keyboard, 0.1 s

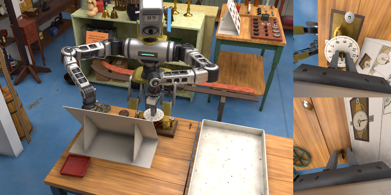R -305 1034 1166, 0 100 0, -25 0 -97, 28. L 34 947 1147, 0 100 0, -33 0 -94, 20. Base. Camera 1049, 0 59 80, 100 0 0

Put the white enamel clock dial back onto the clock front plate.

R> x28 L> f1 z16
